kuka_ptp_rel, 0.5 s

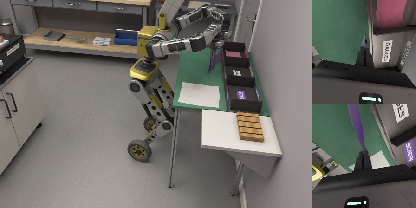R joints 111 11 -93 95 -71 89 1, 386 26 163, 4 0 -100, 99 -13 4, 2. L joints 114 53 -99 109 106 -95 -42, 413 222 162, 3 0 -100, 99 -14 3, 3. Torso joints 304. Base. Camera 590 -1752 1002, -26 77 -58, 94 34 4

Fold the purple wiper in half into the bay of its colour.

R: PTP_REL {A1 -0.79, A2 17.97, A3 -0.48, A4 5.32, A5 -5.34, A6 1.86, A7 -19.15}
R: GRIP(0.0)
L: PTP_REL {A1 -0.36, A2 -19.00, A3 0.88, A4 -6.84, A5 -0.49, A6 4.67, A7 18.51}
L: GRIP(6.0)
